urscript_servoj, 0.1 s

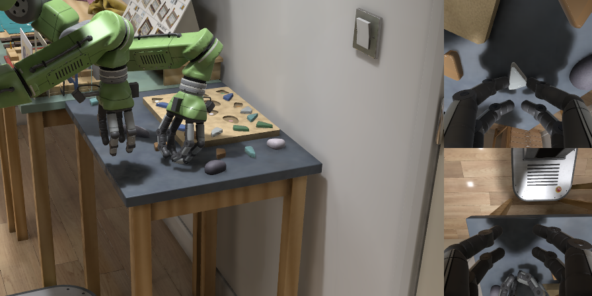R joints -5 -65 49 128 122 145 37, 218 -187 76, 2 0 -100, 0 100 0, 41, tips 18 -29 146, 18 29 146, -18 28 146, -18 -28 146. L joints -44 14 32 55 72 -137 -143, 355 -186 22, -31 -15 -94, 44 -90 0, 21, tips 18 18 146, 18 -19 146, -18 -13 144, -18 13 144. Torso joints 700. Base. Camera -178 -1640 757, 37 83 -42, 92 -40 2
servoj([-0.0939, -1.1326, 0.8591, 2.2394, 2.1219, 2.5382, 0.6454]) # right
rq_move(171) # right
set_thumb([0.018, -0.029, 0.146]) # right
set_index([0.018, 0.029, 0.146]) # right
set_middle([-0.018, 0.028, 0.146]) # right
set_ring([-0.018, -0.028, 0.146]) # right
servoj([-0.7761, 0.2450, 0.5662, 0.9610, 1.2540, -2.3990, -2.4879]) # left
rq_move(212) # left
set_thumb([0.018, 0.018, 0.146]) # left
set_index([0.018, -0.019, 0.146]) # left
set_middle([-0.018, -0.013, 0.144]) # left
set_ring([-0.018, 0.013, 0.144]) # left
set_torso([0.700])
set_base([0.000, 0.000, 0.0000])

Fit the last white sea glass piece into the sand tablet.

servoj([-0.0932, -1.1327, 0.8597, 2.2390, 2.1218, 2.5384, 0.6445]) # right
rq_move(172) # right
set_middle([-0.018, 0.029, 0.146]) # right
set_ring([-0.018, -0.029, 0.146]) # right
servoj([-0.7761, 0.2456, 0.5644, 0.9604, 1.2532, -2.3972, -2.4890]) # left
rq_move(242) # left
set_thumb([0.018, 0.012, 0.145]) # left
set_index([0.018, -0.011, 0.144]) # left
set_middle([-0.018, -0.010, 0.144]) # left
set_ring([-0.018, 0.011, 0.144]) # left
